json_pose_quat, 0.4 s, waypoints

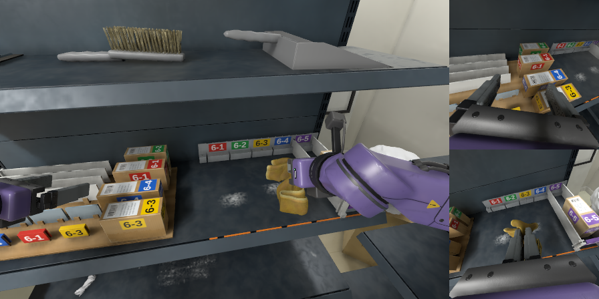R 504 -163 1100, 82 8 -57, 10 -99 1, 9. L 464 356 1077, 83 -22 -52, -26 -97 0, 94. Base. Head 0 34. Camera 139 0 1399, 82 0 -57, 0 -100 0
{"right": {"position": [0.504, -0.163, 1.100], "rotation": [0.021, -0.885, -0.047, -0.463], "gripper": 0.009}, "left": {"position": [0.464, 0.356, 1.077], "rotation": [0.064, 0.864, -0.113, 0.487], "gripper": 0.094}, "base": [0.000, 0.000, 0.000], "head": [0.001, 0.602]}

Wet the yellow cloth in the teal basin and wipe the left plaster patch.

{"right": {"position": [0.470, -0.129, 1.122], "rotation": [0.022, -0.864, -0.040, -0.501], "gripper": 0.005}}
